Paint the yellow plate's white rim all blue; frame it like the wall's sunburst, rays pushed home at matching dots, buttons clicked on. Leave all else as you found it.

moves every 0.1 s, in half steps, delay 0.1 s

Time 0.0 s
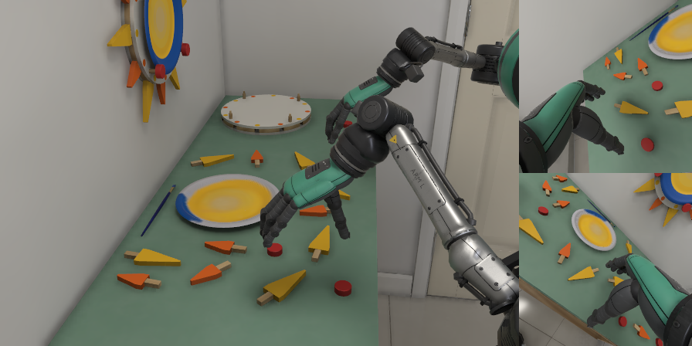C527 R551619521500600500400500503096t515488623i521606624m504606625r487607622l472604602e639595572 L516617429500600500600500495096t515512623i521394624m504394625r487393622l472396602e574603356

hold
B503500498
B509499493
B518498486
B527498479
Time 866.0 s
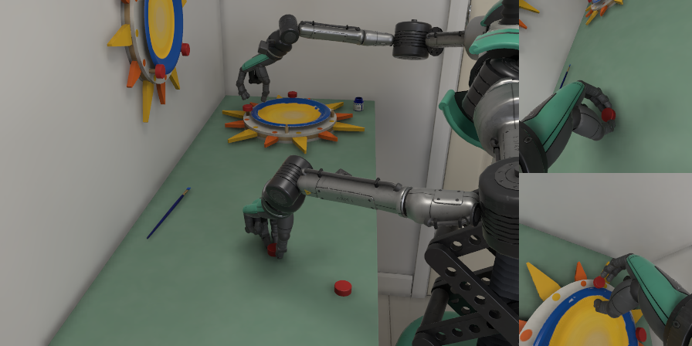C527 R492627617500600500414500551044t514517624i524576625m507576625r490540566l479539560e598589610 L504646461500600500533500406022t516471624i524434625m506434625r490460561l479460555e576583388

L500492500
L500478500r500499497l500500498
L498456501
L500436500t501484495r500499498l500499498
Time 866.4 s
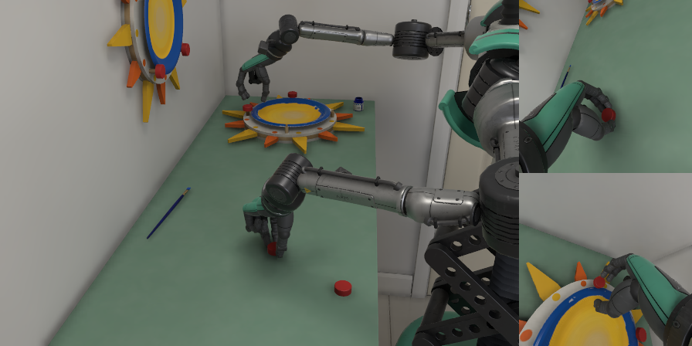C527 R492627617500600500414500551044t514517624i524576625m507576625r490540566l479539560e598589610 L504645461500600500533500405022t516471624i523435625m506434625r490459558l478460553e576583388

L501428515
L503434538
L505454564r500499499l500499499e464490509
L507476579e453488514
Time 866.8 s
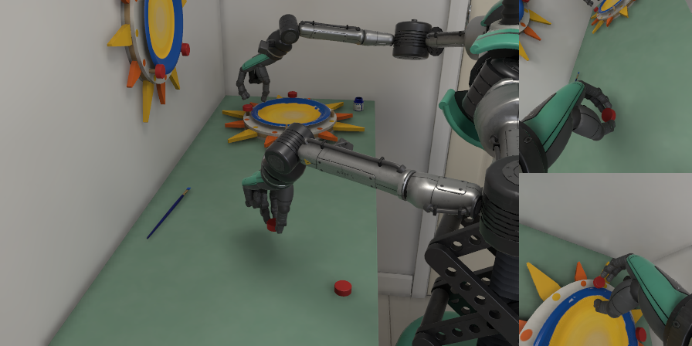C527 R493627617500600500414500551044t514517624i524576625m507576625r490540566l479539560e598588610 L504632464499600500533500406022t516471624i523435625m506434625r490458557l478459551e575582388

L507492588
L508498590
L509500591
L509500591
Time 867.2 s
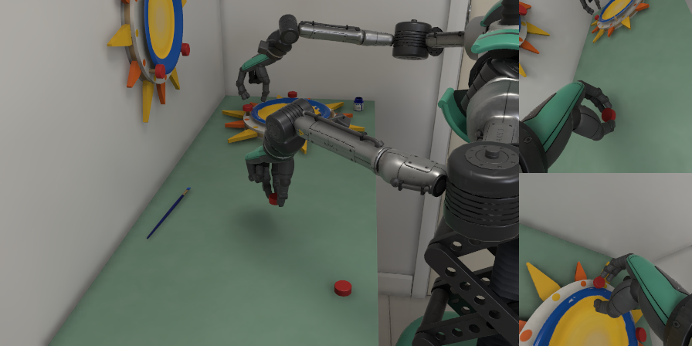C527 R492627617500600500414500551044t514517624i524576625m507576625r490540566l479539560e598589610 L506629480500600499533499406022t516471624i523435625m506434625r490458556l478458551e564578392

L506498590
L508498590
L508498590503500501500
L508500590e437468558
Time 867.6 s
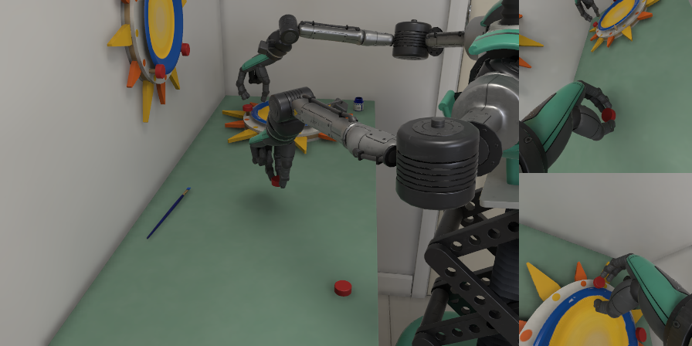C527 R492627617500600500414500551044t514517624i524576625m507576625r490540566l479539560e598589610 L507629499500600499533499406022t516471624i523435625m506434625r490458556l478458551e551572400

L508500590e439464566
L508498590
L508500590
L508498590
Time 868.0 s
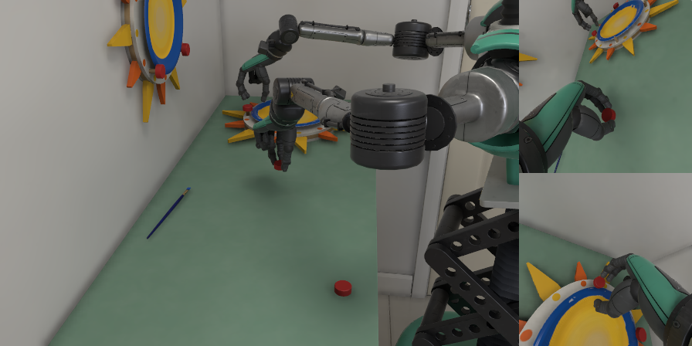C527 R492627617500600500414500551044t514517624i524576625m507576625r490540566l479539560e598589610 L509629517500600499533499406022t516471624i523435625m506434625r490458556l478458551e538566413

L508498590
L507498588
L507500588t500484495r500499500e467484587
L508498590e473484587
